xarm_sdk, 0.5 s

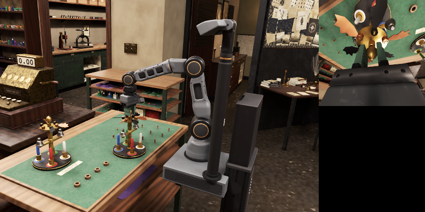R 436 98 244, 0 -1 -100, 19 98 0, 25. Base. Camera -301 1276 731, 41 -86 -30, -90 -44 4
arm.set_servo_cartesian([435.9, 98.4, 243.7, -179.7, 0.3, 168.9])
arm.set_gripper_position(229)
base.move(0.0, 0.0, 0.0)

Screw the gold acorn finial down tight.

arm.set_servo_cartesian([436.8, 98.8, 243.6, -180.0, 0.2, 105.4])
arm.set_gripper_position(0)
